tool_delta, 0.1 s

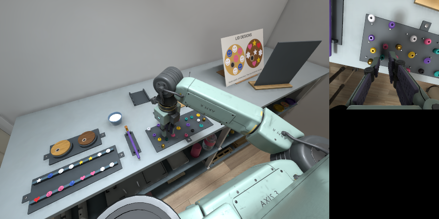R 9 464 337, -1 100 2, 74 -1 68, 19. Base. Head -28 45. Camera 525, 0 71 71, 100 0 0

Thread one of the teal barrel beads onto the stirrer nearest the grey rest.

R494495517501498499500 B500500500
